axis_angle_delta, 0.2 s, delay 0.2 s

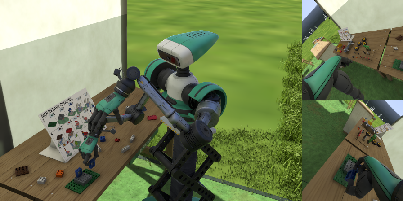R 518 -67 857, -1 1 -100, 85 53 -1, 16, tips 18 25 107, 18 67 108, 6 45 62, -10 42 56, -22 42 51. L 543 230 1239, 0 0 -100, -100 0 0, 96, tips 15 12 123, 21 -106 124, 4 -106 125, -13 -107 122, -28 -104 102. Base. Camera 889 1122 1798, -47 -77 -43, -86 50 3

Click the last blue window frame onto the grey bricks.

right position: 4.3 4.4 -1.7; rotation: -0.38 -0.91 0.15 0.6; gripper: 0.1; thumb: 0.1 1.5 -0.6; index: 0.2 -1.5 -0.7; middle: 0.0 0.0 0.0; ring: 0.0 -0.1 0.0; little: 0.0 0.0 0.0
left position: 0.0 0.0 0.0; rotation: -0.98 0.13 -0.13 0.1
base: 0.0 0.0 0.0
